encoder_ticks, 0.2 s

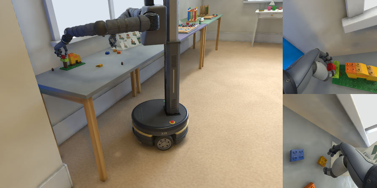R joints 100 71 -120 129 55 -103 117, 379 -401 811, -24 -12 -96, 46 -89 -1, 46, tips 15 16 124, 23 77 126, 6 77 125, -10 40 66, -21 40 59. L joints 90 16 -99 57 79 -41 43, 747 33 871, 4 -24 -97, -98 17 -8, 22, tips 15 -28 124, 25 -62 125, 5 -67 125, -10 -43 56, -22 -42 51. Torso joints 591. Base. Camera 219 1630 1266, -3 -90 -44, -100 7 -6
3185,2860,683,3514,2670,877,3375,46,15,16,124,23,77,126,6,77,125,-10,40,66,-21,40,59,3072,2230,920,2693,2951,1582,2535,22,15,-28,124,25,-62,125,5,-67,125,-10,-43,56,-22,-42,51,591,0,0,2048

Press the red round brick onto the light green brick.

3185,2860,683,3514,2669,877,3374,46,15,16,124,23,77,126,6,77,125,-10,40,66,-21,40,59,3067,2223,923,2682,2953,1583,2527,7,17,-58,112,22,-49,120,6,-50,118,-11,-43,56,-21,-41,51,591,0,0,2048
